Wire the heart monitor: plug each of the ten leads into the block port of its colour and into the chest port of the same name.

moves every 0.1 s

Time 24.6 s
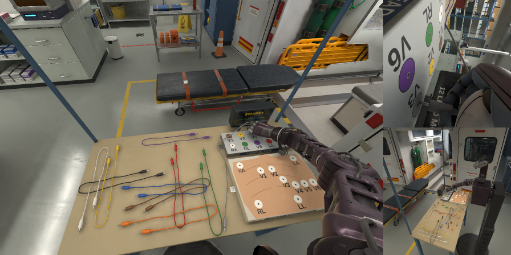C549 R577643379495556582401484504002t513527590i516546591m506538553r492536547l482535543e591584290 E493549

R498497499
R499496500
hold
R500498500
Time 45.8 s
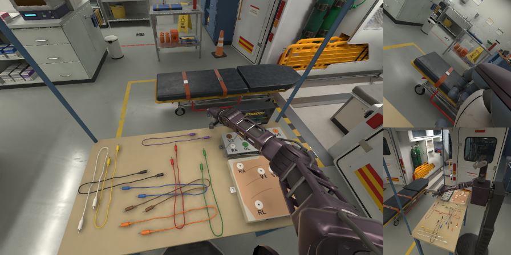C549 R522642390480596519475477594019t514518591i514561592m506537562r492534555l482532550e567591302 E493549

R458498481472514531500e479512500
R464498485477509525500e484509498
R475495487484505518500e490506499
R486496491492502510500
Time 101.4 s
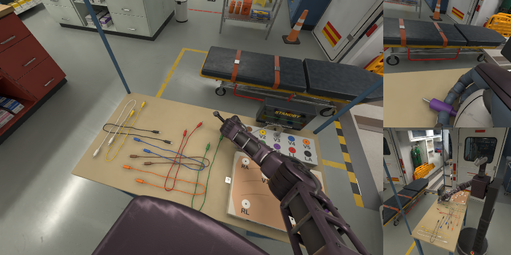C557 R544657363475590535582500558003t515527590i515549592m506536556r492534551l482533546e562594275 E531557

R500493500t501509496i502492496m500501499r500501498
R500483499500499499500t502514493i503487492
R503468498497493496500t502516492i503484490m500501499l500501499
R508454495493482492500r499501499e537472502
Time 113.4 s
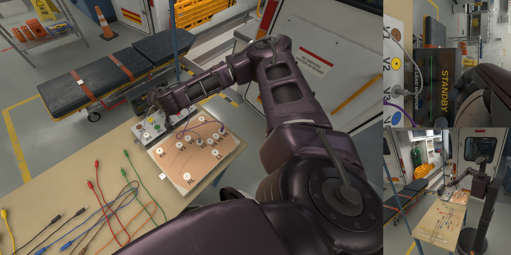C557 R471613359520576561405500530016t514520591i514559591m505537562r492534556l482533550e545551335 E473557

hold
hold
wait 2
B499504502
B495512506
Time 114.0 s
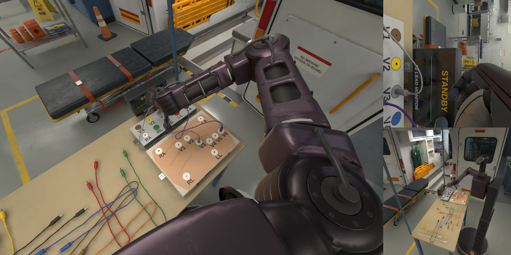C557 R470613359519577561404500530016t514520591i514559591m505537562r492534556l482533550e544551335 E472557

B490523511
B486533517
B482543522
B478551526
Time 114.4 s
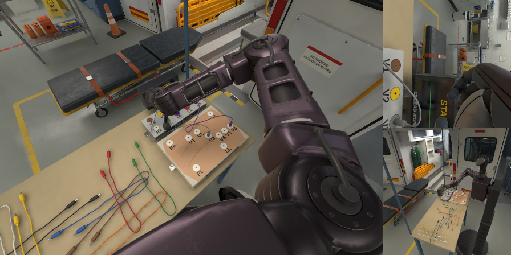C557 R469613358519577561404500529016t514520591i514559591m505537562r492534556l482533550e543551335 E472557

B475557529
B474559531
B473561532
B473562532
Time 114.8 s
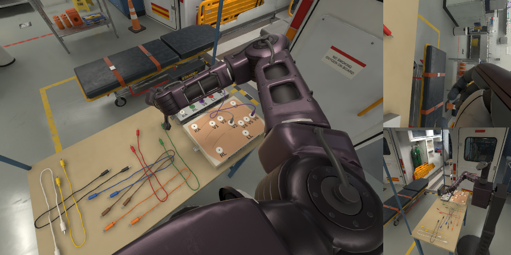C557 R470613359519576562404500530016t514520591i514559591m505537562r492534556l482533550e545551335 E472557

B474561531
B476556529
B478550526
B482542521
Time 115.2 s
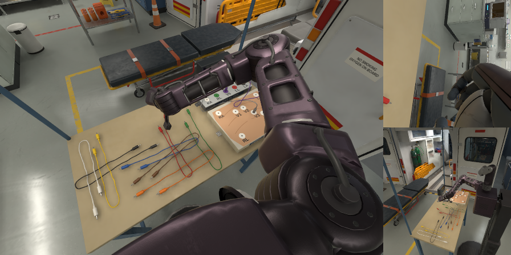C557 R471613359519576562404500530016t514520591i514559591m505537562r492534556l482533550e546551336 E472557

B486533516
B490523512
B495511507
hold
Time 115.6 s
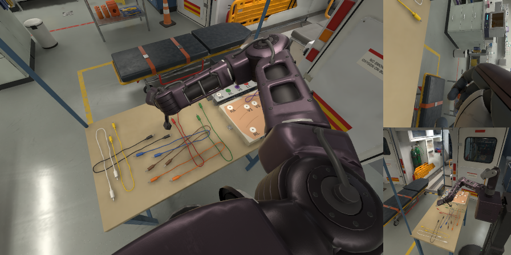C557 R471613359519576562405500530016t514520591i514559591m505537562r492534556l482533550e546551336 E472557

hold
hold
hold
hold
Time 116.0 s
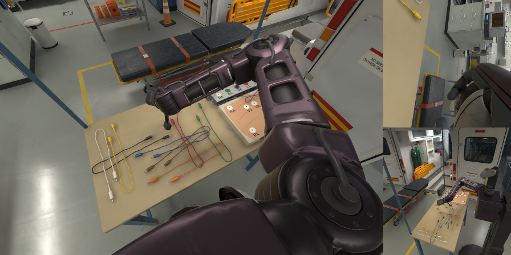C557 R470613359519577561404500530016t514520591i514559591m505537562r492534556l482533550e544551335 E472557

R502498500494503503500t500497500i500504500
R507498505486508506500
R513498511478514511500
R517498513474519516500
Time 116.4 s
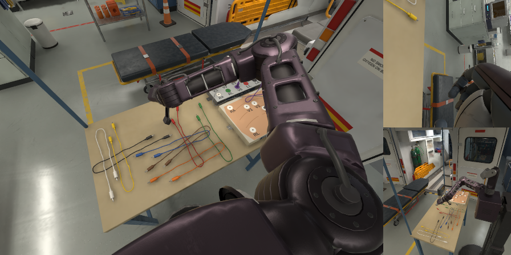C557 R473613360518587547408499539020t514517591i514562591m505537562r492534556l482533550e549550335 E472557

R520498515475524520500t500499500
R522499516477528522500
R523500516479531523500e530505490
R524501515481531523500
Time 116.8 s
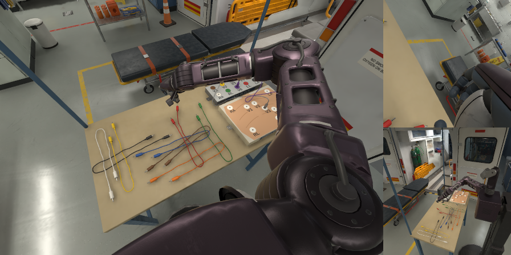C557 R480613366501599512429492570021t514516591i514563591m505537562r492534556l482533550e560551331 E472557

R524503515483532523500
R526506515485533522500
R527510515488535521500
R528514515490537520500
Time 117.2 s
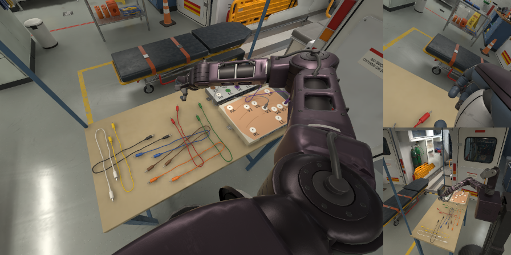C557 R488615371477597497462494592021t514516591i514563591m505537562r492534556l482533550e569556327 E472557

R528520514494538518500
R529525515498540516500e509521490
R528530514501541514500e502523493
R527535514502542512500e494526496
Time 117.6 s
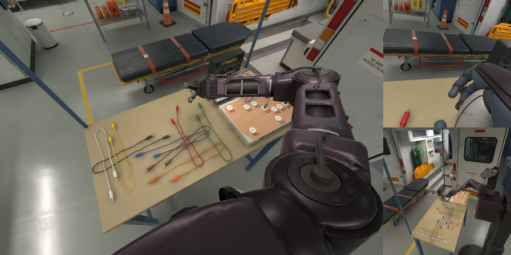C557 R499623377455589508514498599021t514516591i514563591m505537562r492534556l482533550e573564323 E472557

R524541513503541510500e485532498
R522545512503540507500e477535499
R517546509503536505500e472535499
R513544507502530503500e470532499
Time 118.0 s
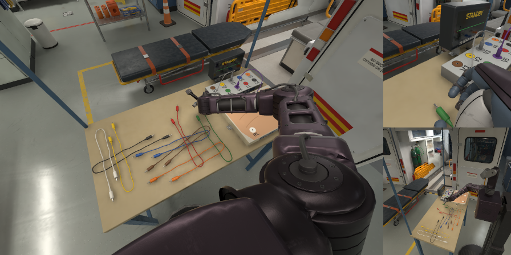C557 R509641384458582538567500574021t514516591i514563591m505537562r492534556l482533550e566576322 E472557

R508535504502522501500e474525499
R505523502501515500500
R502510500501507500500
hold
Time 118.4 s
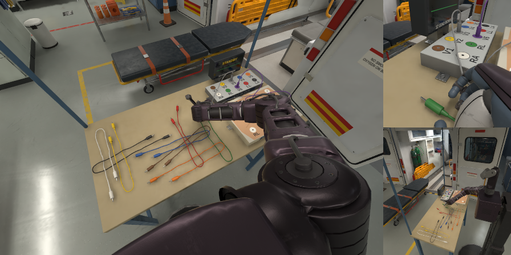C557 R512651386466581548582500558021t514516591i514563591m505537562r492534556l482533550e558583322 E472557

hold
hold
R500502504t500505500i500495500
R500505508
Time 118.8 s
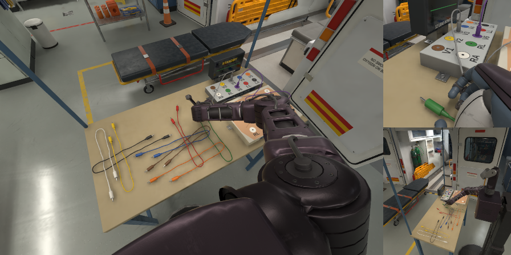C557 R512652387466581548582500557018t514518591i514560592m505537562r492534556l482533550e558584322 E472557

R500508510i500495500
R500510508i501495500
R500512506500499500500t500501500i500495500e492510496
R500512503t500498500i501495500e493511495
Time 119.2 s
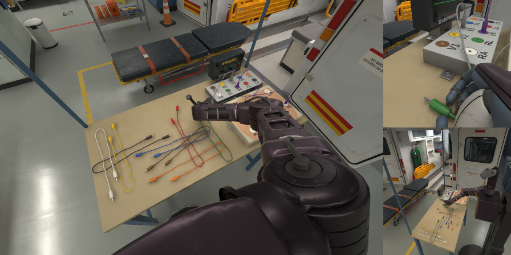C557 R513656390466581548582500558011t514522591i515554592m505537562r492534556l482533550e555586321 E472557

R500509501t500496500i501495500e496508496
Ri501495500
Rt500498500i500495500
Ri500495500
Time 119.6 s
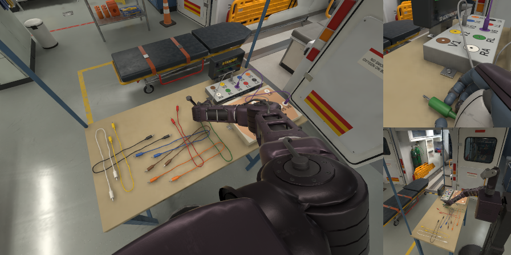C557 R513657391466581548581500558012t514518590i515548592m505537562r492534556l482533550e554588321 E472557

Ri501495500
Ri501495500
Rt500502500i500499499
Rt500505499i500497498m500500498r500500498l501500499
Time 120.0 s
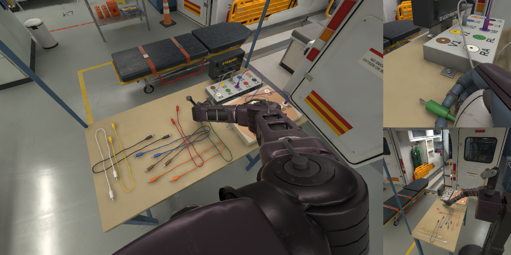C557 R513657391466581548581500558009t514519590i516544591m506537562r492534556l482533549e554588321 E472557

Rt500510497i501493495m500500497l501500498
Rt501514495i502488492r500500497
R499495499t502516493i503485490m500500497l500500498
R499486499t502516493i503484489r500500498l500500498
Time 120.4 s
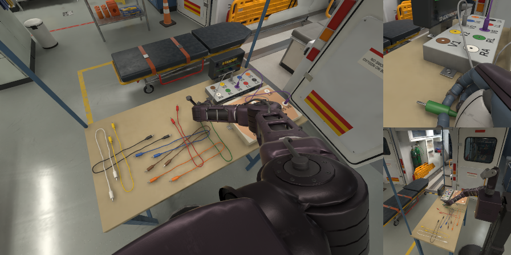C557 R513657391466581548581500558003t514525590i516545592m506537558r492534553l482533547e554588321 E472557

R502471498500500500500t502514493i503484489m500500497r500500498
R508457494499498499500t501509496i502488493r500500498l501501498
R514447489498497499500t502507496i502489493m500500497r500500498
R518442486497495498500t502509496i503487492r500500498l500500498e540464499
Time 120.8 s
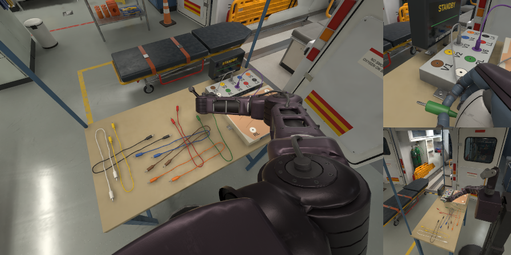C557 R516640388466582546580500560003t514525591i516545593m506537555r492534550l483534545e563581321 E472557

R524443482496492496500t502511494i503486490m500500498r500500498l500500498e544460494
R531446477494488493500t502512493i504485489m500501498r500501498e548457487
R540454471491482489500t502514492i504483487l500501499e552455478
R547462466489477486500t502516491i504482486
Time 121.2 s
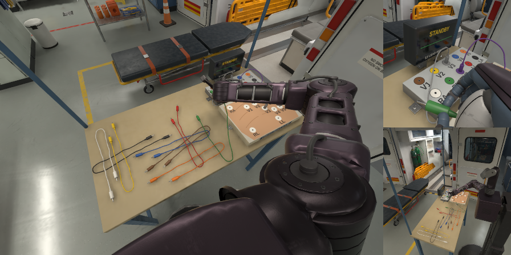C557 R529621379468589532568498574003t514526591i516545593m506538553r492534548l482534543e581565317 E472557

R549471465489472481500r499501499
R544479467492468477500l500501500
R536486471495466473500
R528491476498466472500
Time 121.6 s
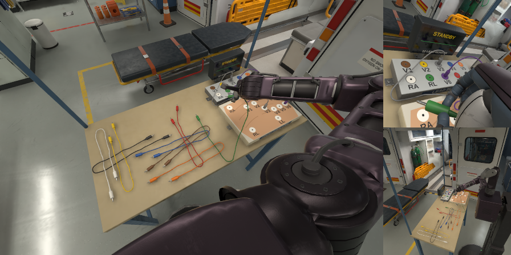C557 R546614367489598514530490595003t514526591i516545593m506538553r491535548l482535543e596551304 E472557

R523496480499466471500t501511494i503485490r500501499
R521498482501466471500t501506496i502490493
R520499482501466471500
R520500481502466471500
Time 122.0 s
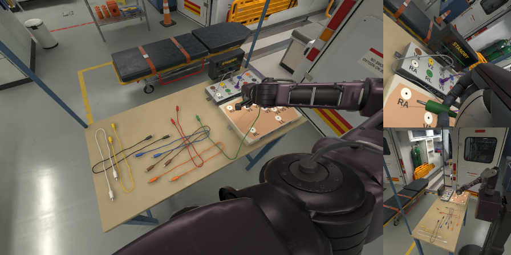C557 R556613360521596517480487597003t514526591i516545593m506538553r491536547l482535543e602545296 E472557

R519502482504466471500
R518506483506466473500
R517512485509467474500
R517518487513466476500
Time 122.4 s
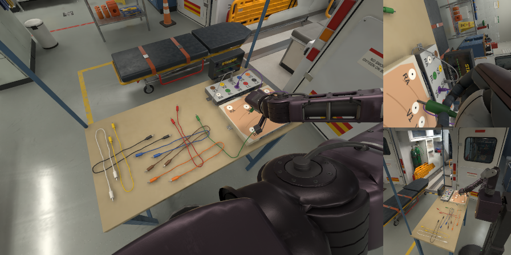C557 R564616354541582541436494577003t514526591i516545593m506538553r491536547l482535543e605539290 E472557

R515524489517467480500i502488493e505503490
R513528492519468484500t500506497i502489493e504513494
R510532494517472488500e500518504
R506537496513479491500
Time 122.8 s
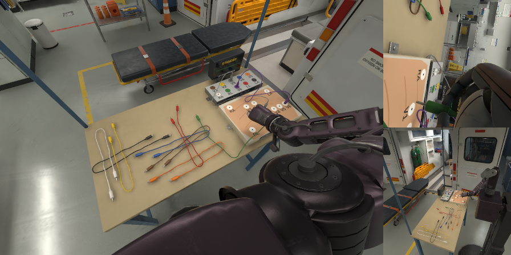C557 R569626352533561572411496544003t514526591i516545593m506538553r491536547l482535543e605543288 E472557

R502537497508487494500
R499530499504493497500
R498520499
R498509499
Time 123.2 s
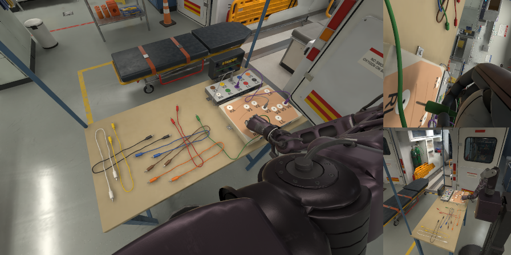C557 R569637352528556578407497536003t514526591i516545593m506538553r491536547l482535543e602550295 E472557

hold
Rt501506497
hold
hold
hold
